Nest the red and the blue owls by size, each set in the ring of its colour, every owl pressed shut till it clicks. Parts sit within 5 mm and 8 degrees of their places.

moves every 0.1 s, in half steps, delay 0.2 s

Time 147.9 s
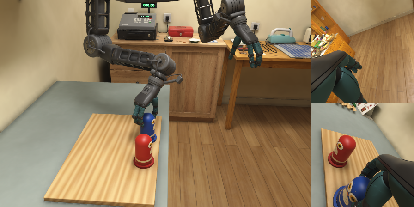C528 R496626456500600500429500430051t516512624i524579625m507579625r490542556e439572527 L591576490500600500447500585096t515512623i521394624m504394625r487393622e576570592

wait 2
Rt500508500i500496500m500496500
R500498500t500501500i500499500m500499500
R500496502t500498500i500502500m500502500
R500490502t500496500i500504500m500504500
R498468500t500491500i500510500m500511500r500499502
R493444496t500493500m500509500r500499505
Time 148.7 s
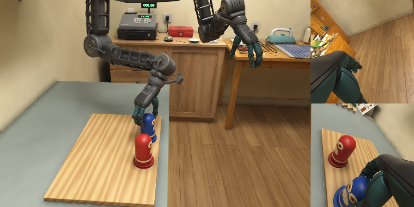C528 R496626456500600500429500430054t515511624i524580625m507580626r490542556e439572527 L591576490500600500447500585096t515512623i521394624m504394625r487393622e576570592

R475422492t500496500r500499505
R456414488i500501500r500499506e464494488
R436416483r500499505e452490487
R425426479t500501500e445488489
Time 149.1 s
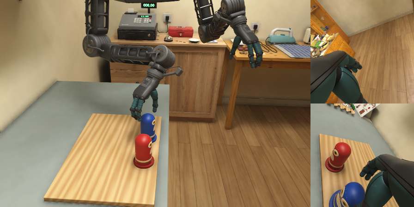C528 R495618456500600500429500430071t515503624i524589625m507590626r490541560e437572526 L591576490500600500447500585096t515512623i521394624m504394625r487393622e576570592

R421436478e446486496
R423446478e448486496
R438468484
R458490488
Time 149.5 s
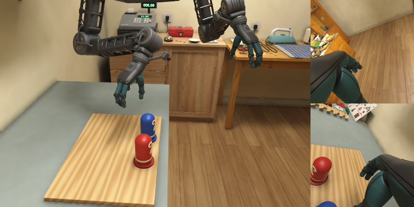C528 R480600452500600500429500430071t515504624i524590625m507590625r490540566e427570525 L591576490500600500447500585096t515512623i521394624m504394625r487393622e576569592

R481502496
hold
hold
hold
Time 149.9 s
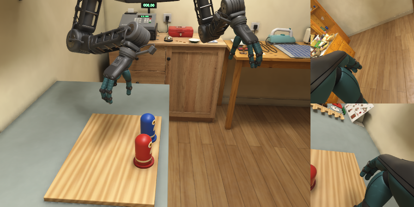C528 R471596449500600500429500430071t515504624i524590625m507590625r490540566e421568525 L591577490500600500447500585096t515512623i521394624m504394625r487393622e576570592

hold
hold
hold
hold
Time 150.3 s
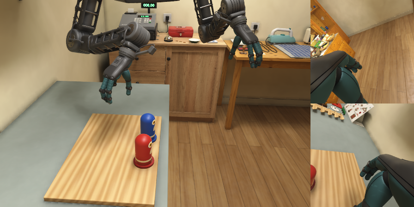C528 R471596449500600500429500430071t515504624i524590625m507590625r490540566e420568525 L591576490500600500447500585096t515512623i521394624m504394625r487393622e576569592

hold
hold
hold
hold
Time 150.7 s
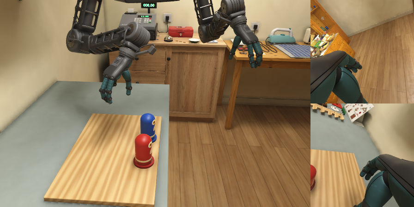C528 R471596449500600500429500430071t515504624i524590625m507590625r490540566e421568525 L591576490500600500447500585096t515512623i521394624m504394625r487393622e576569592

done
